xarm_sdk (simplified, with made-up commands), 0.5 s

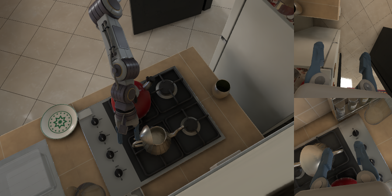R 422 -688 216, 37 -46 -81, -66 -74 12, 43. L 317 -1 430, -5 -13 -99, -82 57 -3, 72. Base. Camera 614 -814 993, -27 33 -90, 81 58 -2
right.set_servo_cartesian([421.7, -687.8, 216.3, 171.3, -35.2, -36.6])
right.set_gripper_position(508)
left.set_servo_cartesian([317.1, -1.1, 430.3, -178.0, -7.5, -124.7])
left.set_gripper_position(850)
base.move(0.0, 0.0, 0.0)

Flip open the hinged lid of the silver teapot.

right.set_servo_cartesian([414.1, -697.6, 206.9, 171.2, -35.2, -36.6])
